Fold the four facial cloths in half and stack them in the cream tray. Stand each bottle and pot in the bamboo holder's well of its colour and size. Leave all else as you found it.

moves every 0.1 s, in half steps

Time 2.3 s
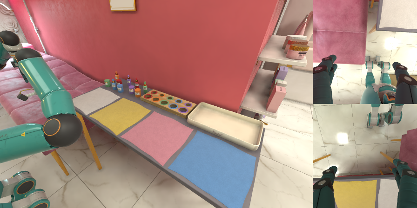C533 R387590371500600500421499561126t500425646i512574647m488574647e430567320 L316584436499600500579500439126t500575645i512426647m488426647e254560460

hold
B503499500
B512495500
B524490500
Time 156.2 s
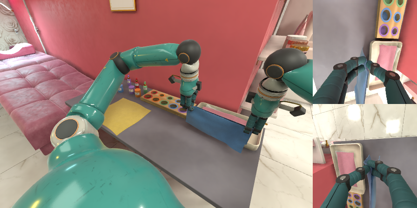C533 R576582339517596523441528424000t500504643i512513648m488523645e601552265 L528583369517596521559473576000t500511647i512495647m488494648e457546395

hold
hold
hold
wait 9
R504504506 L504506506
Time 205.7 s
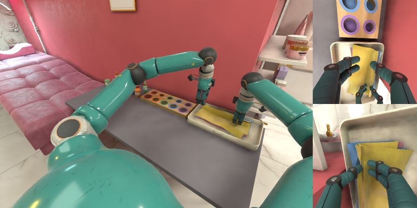C533 R595614385518596522441528424011t500486646i512514647m488514647e592569299 L553596401515597519559476577023t500521646i512481647m488480647e472556392

R501502503t500505500i500495500m500495500
Rt500505500i500495500m500495500
R502502501t500505500i500495500m500495500
R502502501t500505500i500495500m500495500
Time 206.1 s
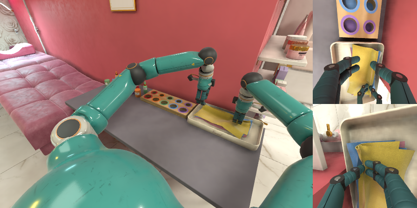C533 R595614385518596522441528424000t500491646i512508647m488508647e592570299 L553596401515597519559476577023t500521646i512481647m488480647e472556392

Rt500506500i500494500m500494500
Rt500506499i500494499m500494499
Rt500505498i500496498m500496498
Rt500510496i500493497m500492497
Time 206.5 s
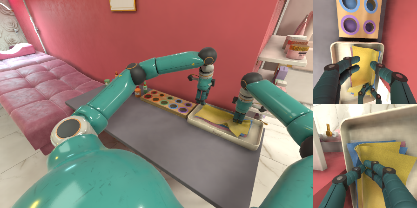C533 R596614385518596522441528424000t500493647i512505648m488506648e592570299 L553596401515597519559476577023t500521646i512481647m488480647e472556392

Rt500514493i500490495m500489495
Rt500515493i500489495m500488495
Ri500489495
hold
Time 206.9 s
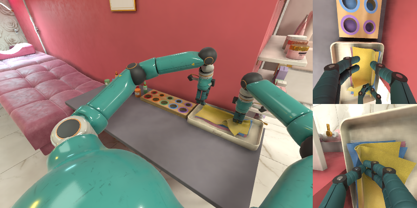C533 R596614385518596522441528424000t500494647i512504647m488506648e592570299 L553596401515597519559476577023t500521646i512481647m488480647e472556392

hold
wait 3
R500498500t500511494i500492496m500491496
R501494503t500501497i500501499m500500498
R501492503t500491499i500510500m500509499
